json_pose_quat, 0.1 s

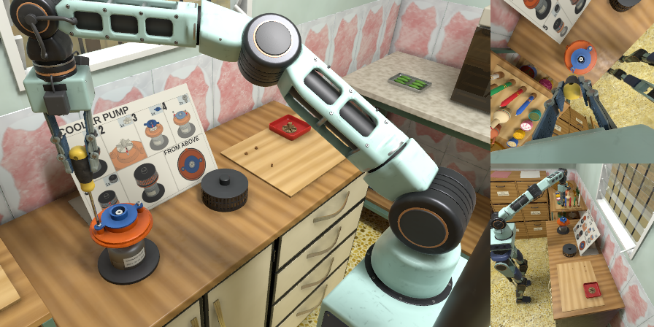R 577 317 1183, 2 -1 -100, -59 -81 0, 32. Base. Camera -81 547 1637, 56 -59 -59, -71 -70 3
{"arm": {"position": [0.577, 0.317, 1.183], "rotation": [0.002, 0.951, -0.310, 0.009], "gripper": 0.032}, "base": [0.000, 0.000, 0.000]}

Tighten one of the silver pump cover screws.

{"arm": {"position": [0.578, 0.317, 1.180], "rotation": [0.000, 0.850, -0.527, 0.008], "gripper": 0.023}}
